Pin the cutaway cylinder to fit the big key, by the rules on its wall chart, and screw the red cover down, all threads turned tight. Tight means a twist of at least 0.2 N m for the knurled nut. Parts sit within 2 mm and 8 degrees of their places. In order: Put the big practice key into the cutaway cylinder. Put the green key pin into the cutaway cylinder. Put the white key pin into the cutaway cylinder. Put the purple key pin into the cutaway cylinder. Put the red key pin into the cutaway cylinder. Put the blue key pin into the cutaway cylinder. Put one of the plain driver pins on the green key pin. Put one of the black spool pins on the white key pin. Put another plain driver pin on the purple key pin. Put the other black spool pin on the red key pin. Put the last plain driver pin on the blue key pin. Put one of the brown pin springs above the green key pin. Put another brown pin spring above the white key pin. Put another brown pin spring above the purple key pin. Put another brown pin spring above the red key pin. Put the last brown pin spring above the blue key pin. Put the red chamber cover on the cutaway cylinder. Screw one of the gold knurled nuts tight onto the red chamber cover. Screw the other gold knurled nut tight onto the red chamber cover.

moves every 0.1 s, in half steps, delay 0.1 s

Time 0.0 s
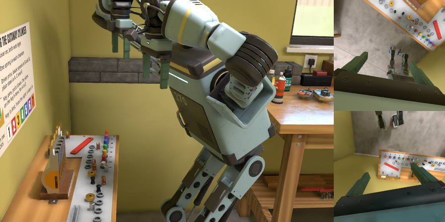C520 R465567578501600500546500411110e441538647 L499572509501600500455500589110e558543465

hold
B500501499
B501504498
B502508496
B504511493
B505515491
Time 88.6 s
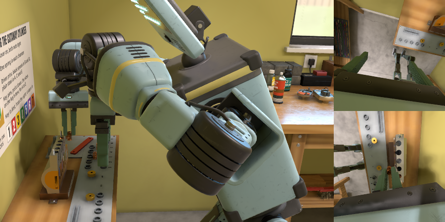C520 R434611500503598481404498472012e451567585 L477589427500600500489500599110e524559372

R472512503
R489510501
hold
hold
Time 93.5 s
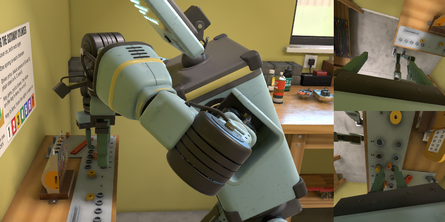C520 R448643540501600500411501455026e459578615 L477589427500600500489500599110e524559372

R501536498
R500528500
R500516500
hold
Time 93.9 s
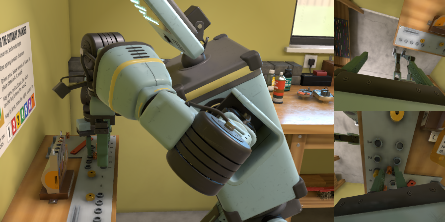C520 R448649539501600500411501455026e459581614 L477589427500600500489500599110e524559372

hold
R500500500500500500474
hold
hold
hold
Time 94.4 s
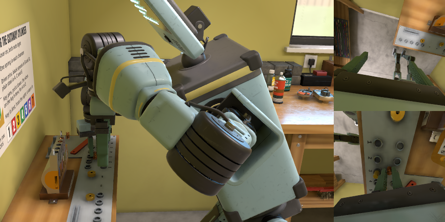C520 R448649539501600500411501455012e459581614 L477589427500600500489500599110e524559372

R500496500
R498478499
R498454496
R494432482498504499500
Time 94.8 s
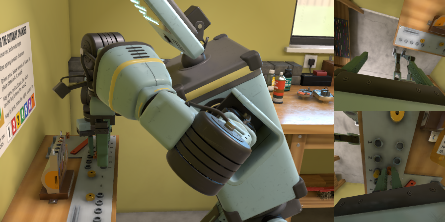C520 R448646539501600500411501455012e459579615 L477589427500600500489500599110e524559372

R487416463494506498500e492456475
R479416447491508498500
R474422434490508497500
R473432426488508495500
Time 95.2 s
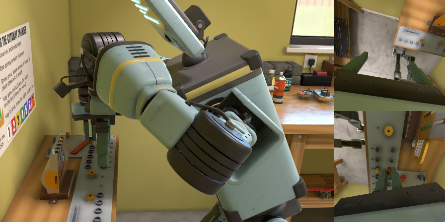C520 R445629530502600496408500460012e456570607 L477589427500600500489500599110e524559372

R471436419487510497500
R469442415488510498500
R466450412488510498500e484478432
R466460409487510500500e487480424
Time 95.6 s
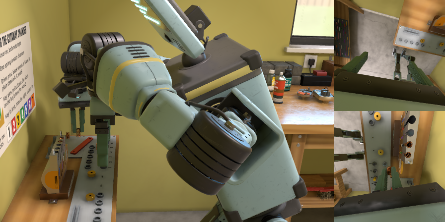C520 R438615513504599487406500466012e452566593 L477589427500600499489501599110e524559372

R465470411489508501500
R474498431493504499500
R483518455497502500500
R491520480499502502500
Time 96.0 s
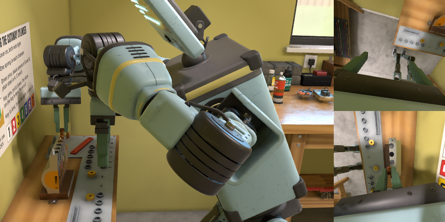C520 R432612496504598481404499471012e450566579 L477589427500600500489500599110e524559372

hold
R499500502
hold
hold
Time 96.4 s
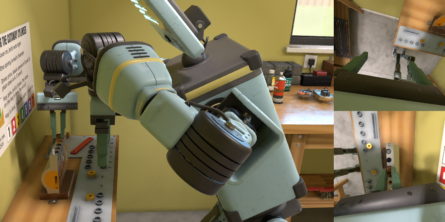C520 R431613494503598480404498472012e450566579 L477589427500600500489500599110e524559372

R500506500
R500512500
R500512500506500499500
R500508500514500501500
